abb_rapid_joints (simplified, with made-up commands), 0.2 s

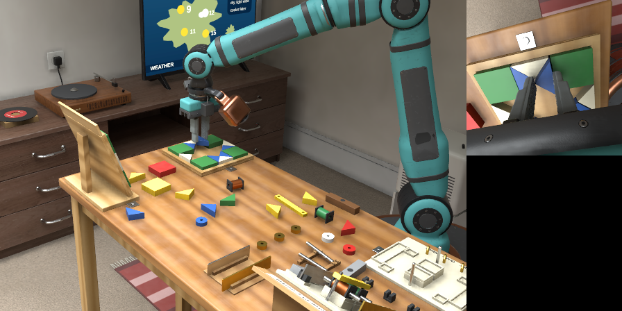R joints 42 10 105 0 65 -139, 551 -447 41, 0 0 -100, -99 -12 0, 25. Base. Camera 1343 897 702, -51 -75 -42, -83 55 3
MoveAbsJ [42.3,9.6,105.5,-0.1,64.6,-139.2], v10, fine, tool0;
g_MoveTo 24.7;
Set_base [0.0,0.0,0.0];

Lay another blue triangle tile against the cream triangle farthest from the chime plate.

MoveAbsJ [42.5,10.0,105.6,-0.2,64.3,-139.4], v30, fine, tool0;
g_MoveTo 15.6;
Set_base [0.0,-0.1,0.0];
